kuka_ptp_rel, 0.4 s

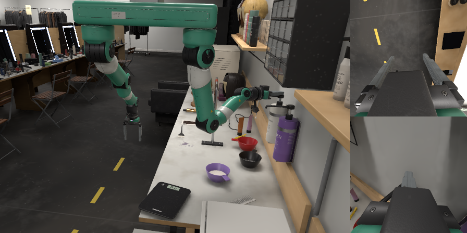R joints 44 8 113 -22 -37 19, 341 -610 428, 53 -84 -6, -85 -53 0, 0. L joints 0 48 7 0 -55 0, 420 199 60, 0 0 -100, 0 -100 0, 80. Torso joints 508. Base. Camera -1072 -260 782, 93 12 -35, 14 -99 3

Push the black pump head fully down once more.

R: PTP_REL {A1 -0.02, A2 -0.96, A3 -2.41, A4 -1.98, A5 3.07, A6 2.41}
R: GRIP(1.1)
L: PTP_REL {A1 0.03, A2 0.26, A3 -0.58, A4 -0.02, A5 0.31, A6 -0.02}
